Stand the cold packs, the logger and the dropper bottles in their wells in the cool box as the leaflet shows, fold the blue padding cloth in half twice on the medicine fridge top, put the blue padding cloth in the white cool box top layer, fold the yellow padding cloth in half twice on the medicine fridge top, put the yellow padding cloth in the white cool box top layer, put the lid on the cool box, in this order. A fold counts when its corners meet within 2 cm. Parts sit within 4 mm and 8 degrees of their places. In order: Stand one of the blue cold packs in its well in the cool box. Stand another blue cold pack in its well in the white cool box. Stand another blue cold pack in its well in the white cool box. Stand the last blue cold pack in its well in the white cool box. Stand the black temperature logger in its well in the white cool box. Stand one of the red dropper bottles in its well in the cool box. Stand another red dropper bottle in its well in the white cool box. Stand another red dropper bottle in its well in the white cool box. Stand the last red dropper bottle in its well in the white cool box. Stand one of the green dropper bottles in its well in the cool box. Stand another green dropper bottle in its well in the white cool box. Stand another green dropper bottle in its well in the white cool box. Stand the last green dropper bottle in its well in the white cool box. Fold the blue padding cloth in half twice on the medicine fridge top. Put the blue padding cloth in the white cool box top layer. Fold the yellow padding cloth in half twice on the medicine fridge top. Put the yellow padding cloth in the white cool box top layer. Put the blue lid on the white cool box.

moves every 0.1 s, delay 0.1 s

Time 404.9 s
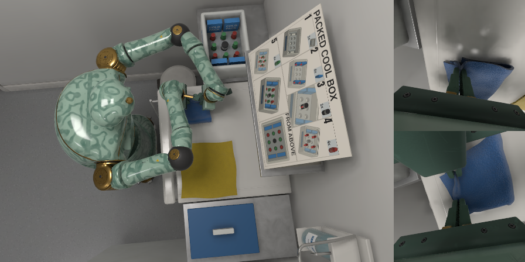C578 R486815350527596510502510400004e483745276 L503816350474596508504509401004e479762406

R500500515 L500500515501500500500
R499500515501499500500 L499500515
R499500516 L499500515
R499500516 L499500516
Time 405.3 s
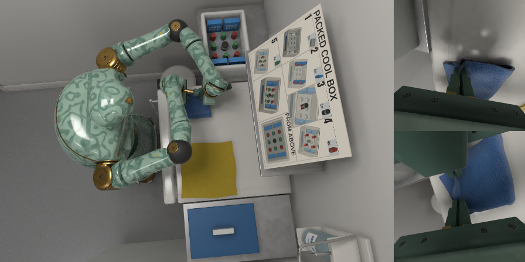C578 R486816357526596510502510401004e481746282 L503816357474596509503510401004e477762411

R499500514 L500500514
R499500512 L500500512
R499500508 L499500509
R500500506 L499500506
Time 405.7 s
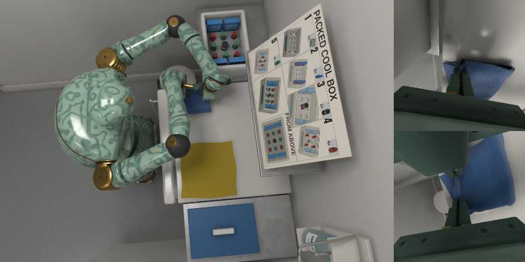C578 R485816363526596510503510401004e480747287 L503817362474596509503510401004e475762415

hold
hold
hold
R499496498 L500495499
